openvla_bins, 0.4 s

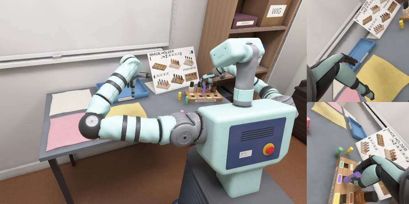R 346 -101 1224, -4 83 56, -90 -27 34, 13, tips 13 27 104, 18 52 105, 3 54 105. L -112 -59 922, -4 83 56, 25 55 -79, 81, tips 13 10 103, 18 -89 104, 3 -89 105. Base. Camera 707, 4 -82 -56

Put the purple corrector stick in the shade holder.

119 136 140 128 128 128 0 128 128 128 128 128 128 128 128 128 128 128 128 128 128 128 255 128 128 128 128 128 128 128 128 128 128 128 128
